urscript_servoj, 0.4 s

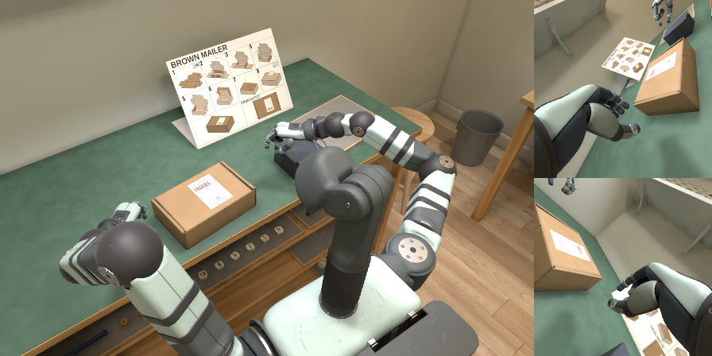R joints 96 66 100 98 38 -15 -92, 583 -218 945, 35 36 -86, 60 62 51, 9, tips 13 24 104, 13 55 105, 6 36 62, -8 34 55. L joints 159 12 -25 116 -52 -3 -45, 517 211 946, 31 -25 -92, -72 57 -40, 31, tips 13 -18 105, 18 -61 105, 3 -61 105, -11 -61 102. Torso joints 564. Base. Camera -204 327 1753, 60 -40 -70, -55 -84 1
servoj([1.6743, 1.1531, 1.7522, 1.7022, 0.6553, -0.2630, -1.6012]) # right
rq_move(226) # right
set_thumb([0.013, 0.024, 0.104]) # right
set_index([0.013, 0.055, 0.105]) # right
set_middle([0.006, 0.036, 0.062]) # right
set_ring([-0.008, 0.034, 0.055]) # right
servoj([2.7733, 0.2155, -0.4314, 2.0211, -0.9014, -0.0552, -0.7840]) # left
rq_move(158) # left
set_thumb([0.013, -0.018, 0.105]) # left
set_index([0.018, -0.061, 0.105]) # left
set_middle([0.003, -0.061, 0.105]) # left
set_ring([-0.011, -0.061, 0.102]) # left
set_torso([0.564])
set_base([0.000, 0.000, 0.0000])

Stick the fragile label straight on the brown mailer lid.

servoj([1.6752, 1.1531, 1.7525, 1.7061, 0.6554, -0.2605, -1.5980]) # right
set_thumb([0.013, 0.023, 0.104]) # right
set_middle([0.006, 0.037, 0.062]) # right
servoj([2.7731, 0.2146, -0.4310, 2.0217, -0.9010, -0.0556, -0.7836]) # left
set_thumb([0.012, -0.017, 0.104]) # left
